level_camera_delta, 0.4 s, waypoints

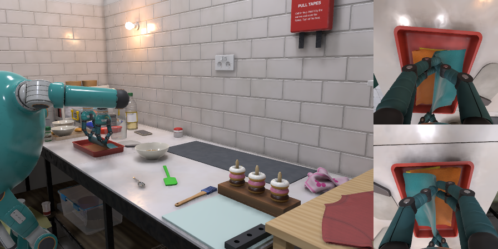R -458 409 1729, -1 100 2, -76 0 -65, 0, tips 0 -7 147, 12 9 147, -12 8 148. L -584 412 1888, 0 100 1, 76 0 65, 0, tips 0 6 145, 12 2 144, -12 -6 147. Base. Camera 1246, 0 19 98, 100 2 0

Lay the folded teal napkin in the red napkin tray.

R483513486500499500500t500516492i500489495m500485493 L481513486500499500500t500487494i500504499m500511495 B500500500
